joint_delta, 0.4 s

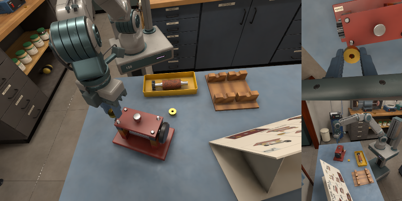R joints 32 39 28 65 -18 80 -140, 642 -179 180, 1 -1 -100, 72 69 0, 27. Torso joints 459. Camera 947 -120 548, -62 11 -77, 32 94 -12

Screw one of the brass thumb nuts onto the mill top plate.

R502502499521498477504493
